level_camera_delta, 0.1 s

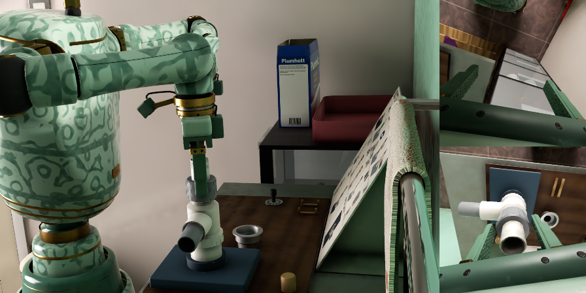R -54 326 988, 0 100 0, -6 0 100, 62. L -54 360 1588, 0 100 0, 14 0 99, 110. Base. Camera 514, -2 26 97, 100 6 0

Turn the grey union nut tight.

R500501500500495500500 L500500500500500500500 B500500500
